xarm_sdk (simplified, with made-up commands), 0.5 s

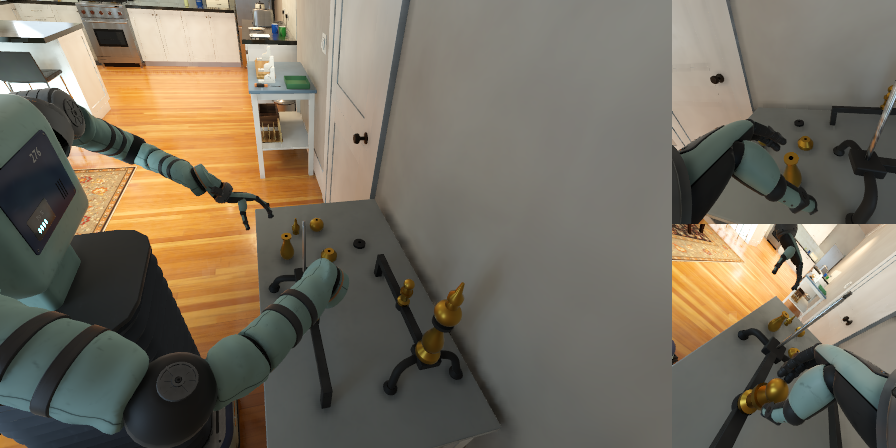R 518 -102 932, 0 0 -100, 18 98 0, 38, tips 12 14 105, 18 64 106, 4 65 105. L 425 204 951, 32 -56 -77, -87 -50 0, 73, tips 13 3 105, 18 -82 106, 3 -82 106. Base. Camera 401 -538 1552, 27 72 -64, 95 -30 6
right.set_servo_cartesian([518.5, -101.6, 932.4, -179.8, -0.1, 169.5])
right.set_gripper_position(399)
right.move_thumb(12.2, 14.2, 104.5)
right.move_index(17.5, 64.2, 105.5)
right.move_middle(3.7, 65.0, 105.0)
left.set_servo_cartesian([424.6, 204.3, 950.7, -179.9, -40.0, -60.2])
left.set_gripper_position(766)
left.move_thumb(12.8, 3.5, 104.9)
left.move_index(17.8, -81.6, 105.6)
left.move_middle(3.3, -81.9, 105.6)
base.move(0.0, 0.0, 0.0)

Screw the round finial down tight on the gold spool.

right.set_servo_cartesian([519.2, -101.7, 931.8, -179.7, -0.1, 169.1])
right.set_gripper_position(269)
right.move_thumb(12.2, 20.2, 104.5)
right.move_index(17.5, 56.9, 105.5)
right.move_middle(3.7, 60.0, 105.0)
left.set_servo_cartesian([424.5, 204.2, 950.9, -179.9, -40.0, -60.2])
left.set_gripper_position(764)
left.move_thumb(12.8, 3.8, 105.0)
left.move_index(17.7, -81.5, 105.6)
left.move_middle(3.4, -82.1, 105.6)
